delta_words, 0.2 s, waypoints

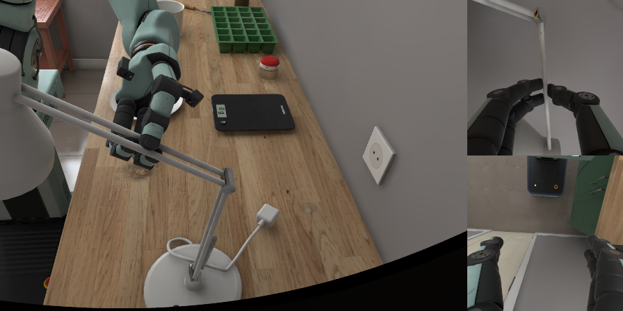R -643 249 303, 0 100 0, 99 0 12, 152, tips 0 -92 177, 15 90 178, -15 90 178. L -83 285 329, 13 0 -99, 53 -85 7, 0, tips 0 10 176, 15 -10 171, -15 -9 171. Camera 620, 5 67 74, 100 -7 0

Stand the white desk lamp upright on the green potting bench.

R away 1 L up 17 away 4 cw 2t500474487i500523486m500523486
